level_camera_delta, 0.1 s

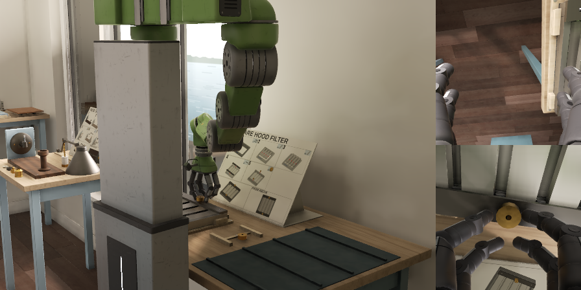R -50 568 1886, 0 100 0, -73 0 68, 33, tips 19 -26 147, 18 24 146, -18 13 143, -18 -14 143. L -277 478 2027, 0 100 0, 47 0 -88, 126, tips 18 74 147, 18 -74 147, -18 -74 147, -18 74 147. Base. Camera 626, 0 20 98, 100 0 0

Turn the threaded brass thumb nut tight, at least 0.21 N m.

R492499505501441500503t499500500i500503500m500511503r500490503 L500500500 B500500500
